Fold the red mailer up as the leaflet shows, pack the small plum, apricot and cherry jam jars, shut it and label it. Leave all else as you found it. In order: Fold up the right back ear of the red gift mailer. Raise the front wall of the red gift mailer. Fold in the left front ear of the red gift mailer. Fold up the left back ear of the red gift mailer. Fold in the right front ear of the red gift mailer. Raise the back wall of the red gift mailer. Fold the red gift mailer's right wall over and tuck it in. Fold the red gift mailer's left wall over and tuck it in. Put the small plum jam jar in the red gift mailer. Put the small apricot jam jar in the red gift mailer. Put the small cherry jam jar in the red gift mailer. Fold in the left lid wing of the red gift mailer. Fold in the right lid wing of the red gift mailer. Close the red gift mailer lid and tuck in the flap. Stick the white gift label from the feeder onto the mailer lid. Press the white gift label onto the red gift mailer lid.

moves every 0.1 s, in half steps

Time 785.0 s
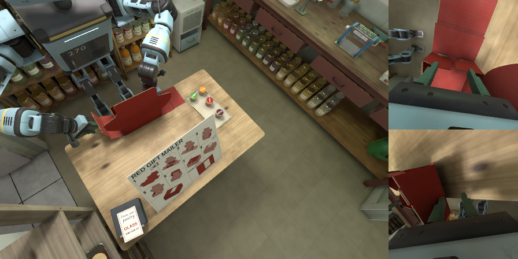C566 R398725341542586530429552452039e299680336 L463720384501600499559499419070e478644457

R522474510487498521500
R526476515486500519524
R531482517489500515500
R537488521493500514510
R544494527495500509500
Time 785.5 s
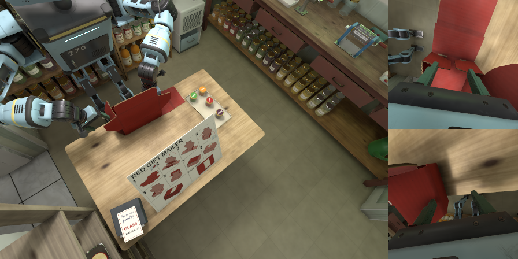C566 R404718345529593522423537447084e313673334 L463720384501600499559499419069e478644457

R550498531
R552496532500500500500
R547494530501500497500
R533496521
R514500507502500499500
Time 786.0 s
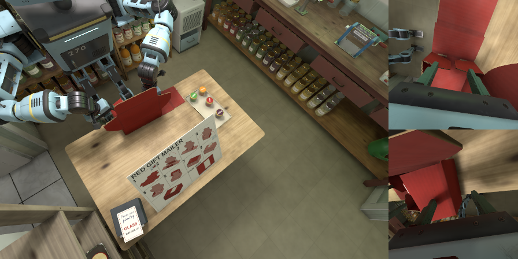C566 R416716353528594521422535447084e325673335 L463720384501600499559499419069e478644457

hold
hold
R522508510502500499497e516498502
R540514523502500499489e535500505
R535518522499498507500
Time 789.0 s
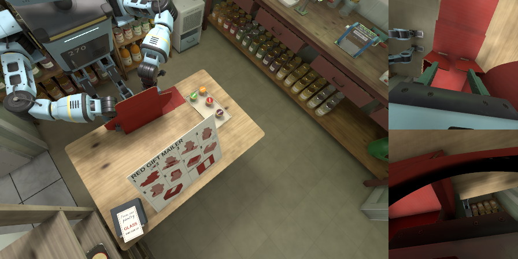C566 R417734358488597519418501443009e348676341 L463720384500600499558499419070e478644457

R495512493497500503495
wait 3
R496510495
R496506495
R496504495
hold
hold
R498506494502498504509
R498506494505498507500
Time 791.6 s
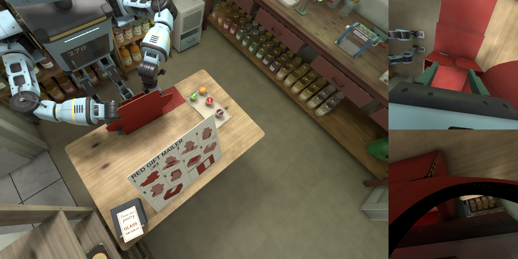C566 R417736358482595526418500443009e351677342 L463718384500600500558500419070e478642458

L535462531500544500484e519490540
L545482542500556500500
L549498540500560500488
R498506501 L550508542501560502500
L550510542501562502489
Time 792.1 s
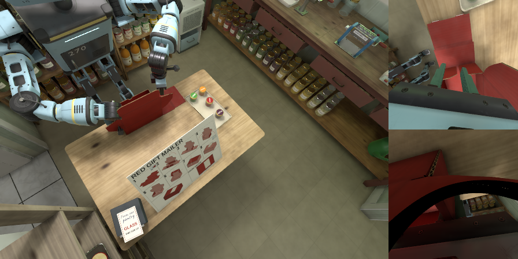C566 R417736358482595526418500443009e351677342 L475712394500600500511500401036e485643470

L549512540500562500500
L550518538502562499489e517518536
L554526536502560499500e516520532
L556532535500560500492e516524532
Re503496501 L555534533500562500500e513526531
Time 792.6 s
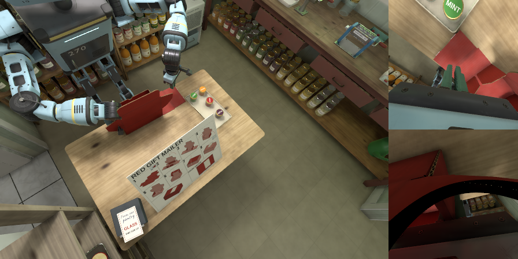C566 R417736358482595526418500443009e351678342 L490717404500600500454500411003e490649481

L552540532500562500495e513526525
L549554529500558500500e512530523
L541574526502550499500
L525574518500530500500
L509560507500512500500
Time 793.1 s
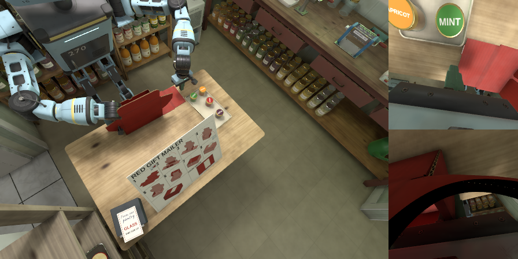C566 R417736358482595526418500443009e351676342 L501733412500600500419500442000e493658486

L503544501500504500500
L501528497
L500514500
hold
hold
L494506496
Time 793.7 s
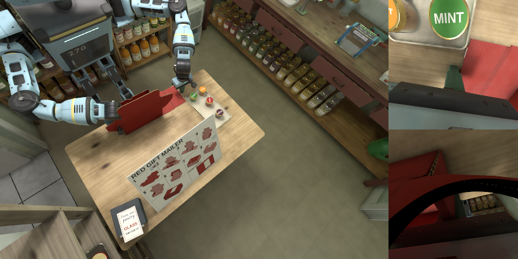C566 R417736358482595526418500443009e351676342 L502738412500600499418500443000e493661485

L486504493
L480504489
L479502487
L485494489497500503500
L490484491495500509500
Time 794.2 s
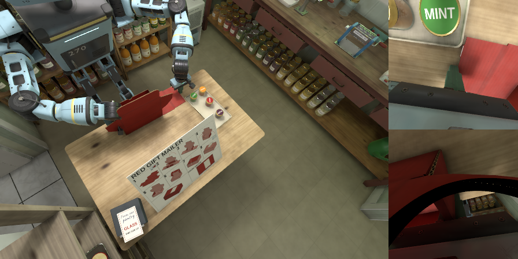C566 R417736357482595526418500443009e350676342 L499738411500600499418500443000e493661485

L490474491488500518500
L490470491482500525500
L490470491480500530500
L487468490478500531500
L485468489476500532500
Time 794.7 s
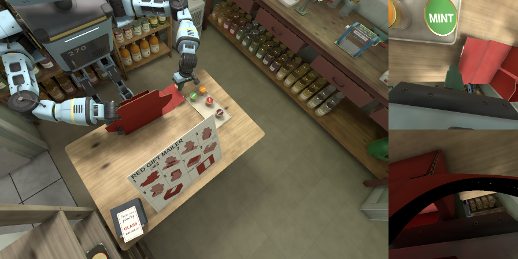C566 R417736357482595526418500443009e350676342 L498730409479597485421474445000e494663492

L484470487476500532500e503512523
L480472484477500533500
L474474480478500531500
L468482476479500528500
L465490473482498525500
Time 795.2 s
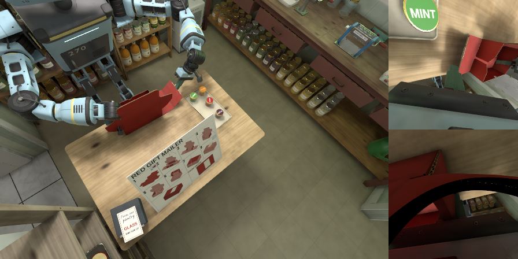C566 R417736357482595526418500443009e350676342 L492723406454582468432443453000e495668496

L478496483491500515500
L491498493496500506500
hold
L500502500500500500500
L499504498
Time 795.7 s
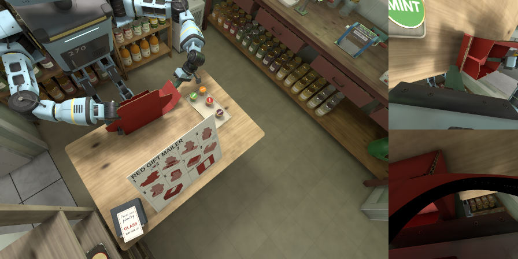C566 R417736357482595526418500443009e351676342 L489723403448578464436437456000e495670497

L489518489502500499500
L480536482503500497500
L480550484
L484550487501502497500
L492522492503500497500e499498492
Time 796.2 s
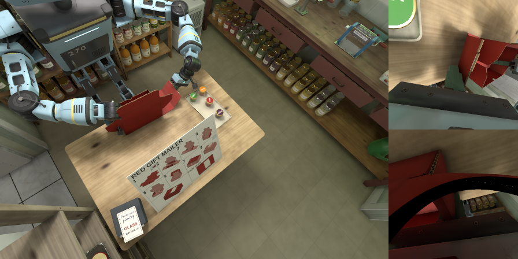C566 R417736357482595526418500443009e351676342 L486732401450580465434439455000e495673493

L491488493505500496518e499480492
L491470493506500493500
L490468491507500491540
L490470491509500485500
L486472488512500482532
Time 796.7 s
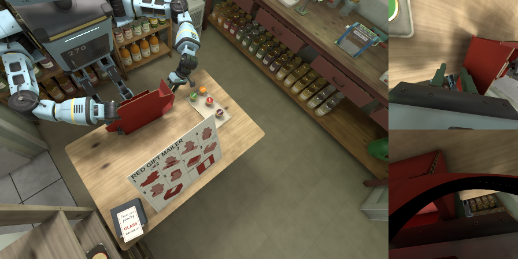C566 R417736358482595526417500444009e350676342 L483725399457585470430448452040e495666491

L480474484514500481500
L477476481514500481524
L472480479513500484500
L468486474510500487510
L459490469e488474460
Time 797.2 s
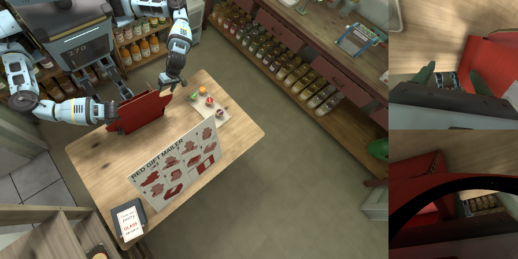C566 R417736358482595526417500444009e351676342 L476719394471594480423465447084e492658482

L453492465
L452492463
L453492465497500503500
L469496478
hold
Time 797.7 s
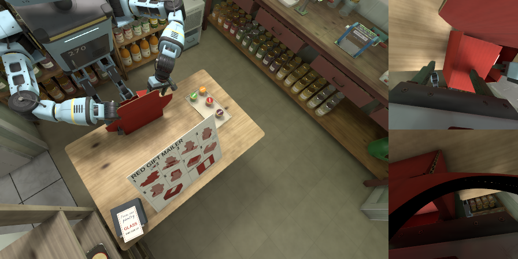C566 R417736357482595526418500443009e351676342 L465717386471594480423465447083e489655474

hold
L502502499
L498502496500500500497
L485508489499498503500
L472514479499496503492
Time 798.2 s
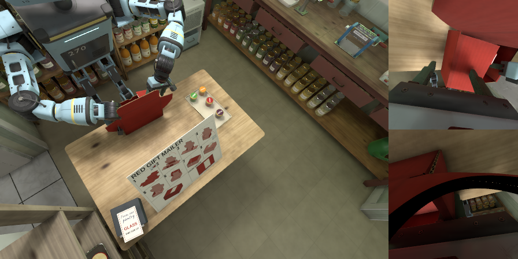C566 R417736358482595526418500443009e351676342 L463717385470593479424463447080e489655473

L471516482507498497500
L480518489517502489492
L487520495523504482500
L490522498525502481494
L494526500527502482500e465484441
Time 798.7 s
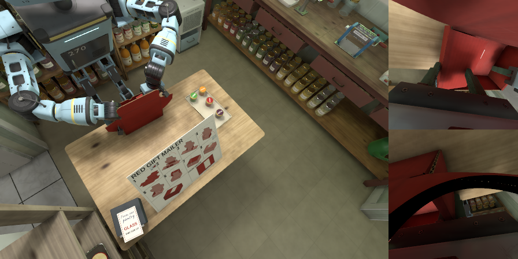C566 R417736357482595526418500443009e351676342 L458722383481598493420481443059e483653461

L493532503527502487490e465494443
L496534506524502490500e474506459
L494536507519500494486e483518470
L499534509513500499500e494520485
L495536509507500506490e501524493
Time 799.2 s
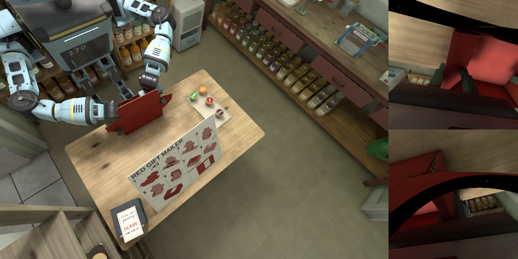C566 R417736357482595525418500443009e350676342 L459727385492599513419501442039e477654451

L500528511505500507490e504516500
L499524507502500506500
L499526503
L498532501
L498526501
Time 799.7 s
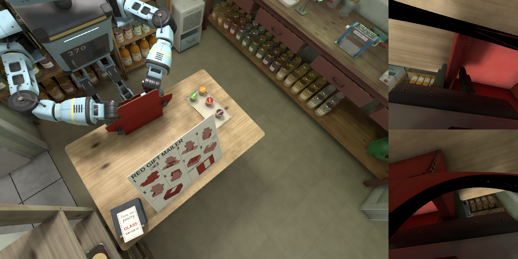C566 R417736357482595525418500443009e350676342 L460733387488598516419500442030e478657451

L500522500501500502497
L500518500501500502505
L501518502502498499490
L507518506
L510518509501498497490
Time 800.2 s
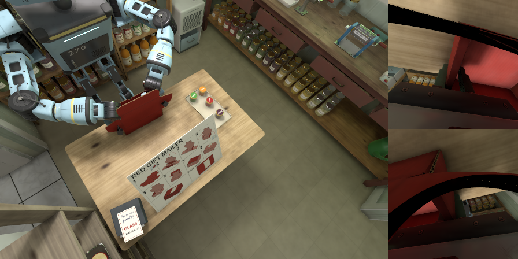C566 R417736357482595525418500443009e351676342 L460734387487598516418498442025e478658451

L510518509503498497490
L507518506504498498490
L504518505504498498490
L501516502504498498493
L498512501502500499494
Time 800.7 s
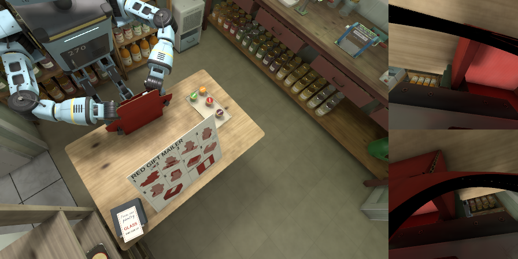C566 R417736357482595525418500443009e350676342 L462734388488598517419500442009e479658452

L497508499500498500495
L497508499500498500495
hold
hold
L497508499503498503509
L497510499507498506500
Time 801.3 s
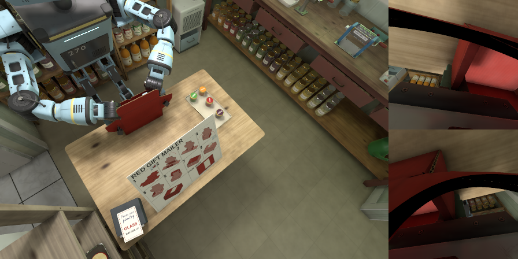C566 R417736357482595525418500443009e350676342 L462734389487597518419500442010e479658452

L497510499510500509500
L498510496513500510500
L498514496514498512500
L498516496513498510500
L498520496
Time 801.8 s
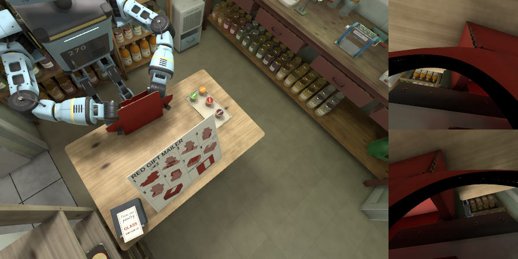C566 R417736357482595526417500444009e350676342 L462735389481594528418501442010e476662447

L498524496504498505509
L498530496
L499532498
L497530499
hold
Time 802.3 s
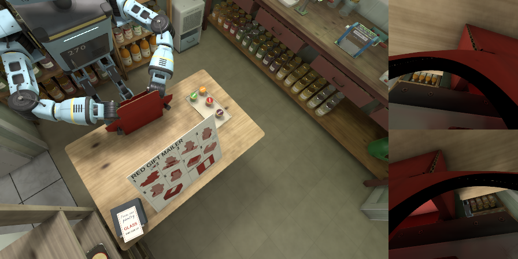C566 R417736358482595526417500444009e351676342 L462736388483595525418500442011e476662448

hold
hold
hold
R501486497503494503500 L494498502504496505490
R500470494503492503500 L493472503501492502500
R503464486501486502500 L489460505500486500500e505466517
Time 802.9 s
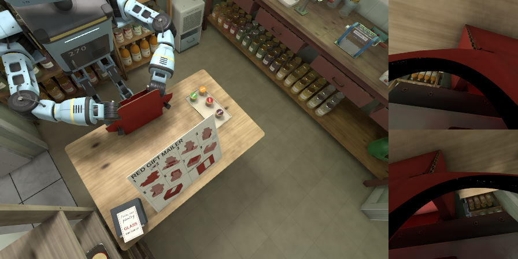C566 R417732356480594526420500441009e351675342 L461733388481595525420500440009e477661449

R503470486500484500500 L484466509499482498500
R501484491500488500500 L490482506499486498500
hold
L501500497
hold
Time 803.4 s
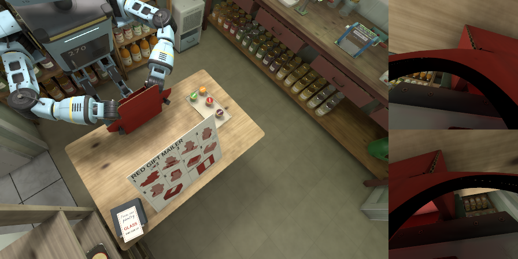C566 R417729354479595525424500435009e352673343 L459730390480595523425501434009e478657451

hold
B501502499
B502506496
B504510494
B505514491
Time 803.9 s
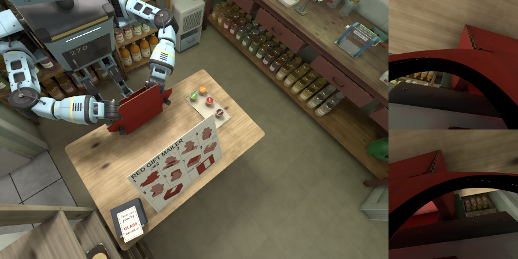C566 R418729355479595525423500436009e353673343 L460730389481595524424501435009e480657451

B506518489
B508522486
B509525484
R503502501 B510528483
B511530481
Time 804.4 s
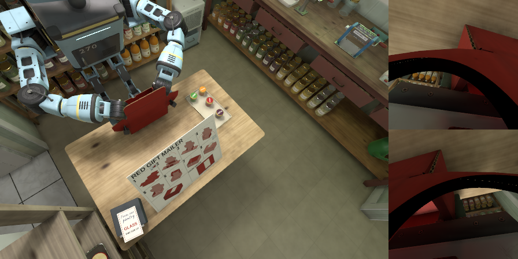C566 R425729356481595526419500441009e359673348 L469730388482595525420501440009e491657448

B512532479
B513534478
B514536478
B514537477
B514538476
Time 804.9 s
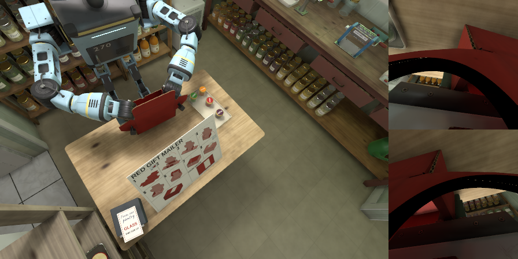C566 R435729357483595528415500448009e368673355 L482730385484595526415501447009e508657443

B514537476
B514537477
B514536477
B513535478
B512533479
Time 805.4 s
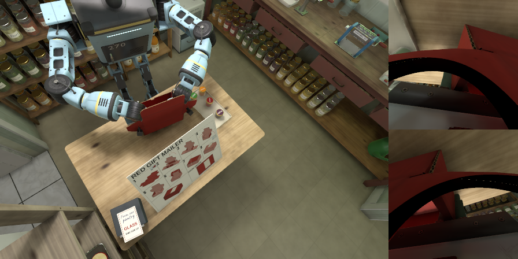C566 R445729357485595529410500456009e378673361 L494730381486595528411501454009e526657436

B511531481
B511528482
B510525484
B508522486
B506519488
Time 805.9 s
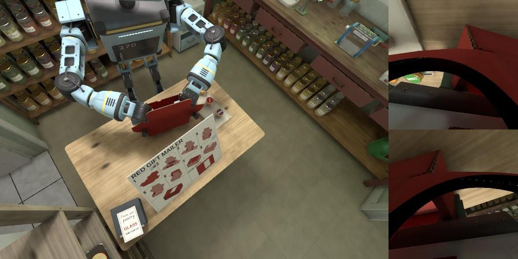C566 R452729356487595530408500461009e386673365 L503730377488595528408501460009e538657430

B505515490
B504511493
B503507496
hold
hold
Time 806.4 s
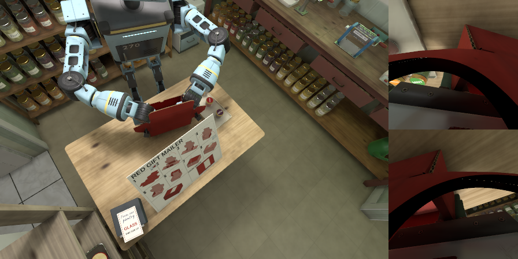C566 R454729356488595530407500463009e389673366 L505730376489595529408500462009e542657428

hold
R504516498497500499500 L502516499
R508534499 L506534500
R508536499 L504536500
R504524498 L500524500
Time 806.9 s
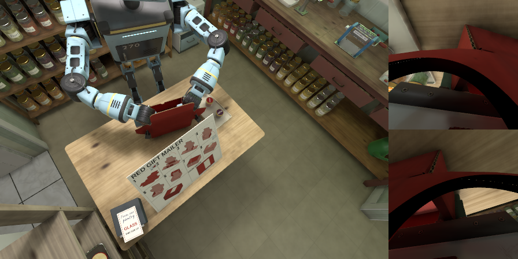C566 R455735356488595530407500463009e390676366 L506736376489595528408501461009e543660428

R500512500497500499500 L498512501
hold
hold
hold
R500502500500500500510 L498502501503498501510
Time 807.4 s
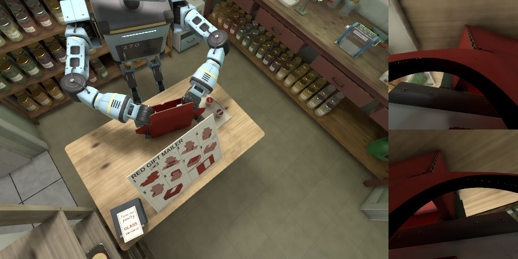C566 R455736356488595528407500463009e389676366 L506736376489596527408500461009e543660428

R500496500500500500516 L498496501502500499517
R498474501 L498472501
R496448500497500499504 L499442503499500498500
R495422498489500494500 L500414506488502496500e515438526
R489408500479500491500 L505404511477500492509
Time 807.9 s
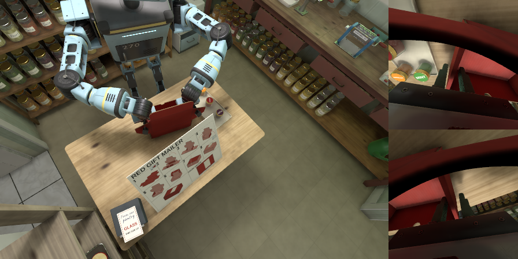C566 R454722356491597523407500463028e387671366 L506722377492597521407500462033e544653431

R471412499470500484500 L519410520476486488500
R452430498466500480500 L534430529479470487508
R431450496468500474500 L549448534485454489500
R415470499469500472500 L557468539490444491506e541464572
R407480500471498471500 L561478537493438494500e533472564
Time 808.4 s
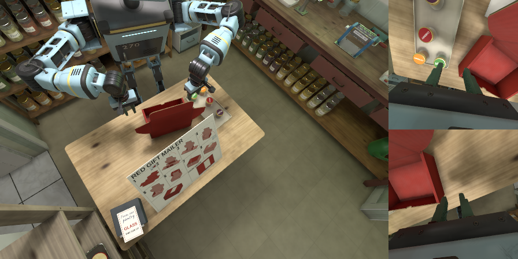C566 R437708356513599491408509462028e358662368 L518707386498600503429501430049e555638448

R409480499473498472500 L561480527493438494504e529486553
R421482498477498477500 L560488508496438495500e525506535
R439488499482498484500 L559498491499438498500e517516515
R467494499490500491500 L560502477500438500500
R491498499497500497500 L559504469500438500504
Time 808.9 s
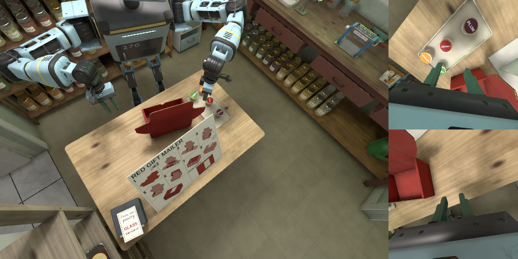C566 R421704356529592475411516458028e330665381 L534705384500600500480500402057e561638456

L559504469501436497500
L557504470501438497503
L556502468499438498500e491502484
L557504470499438498500
L557510470500438500500e497522482
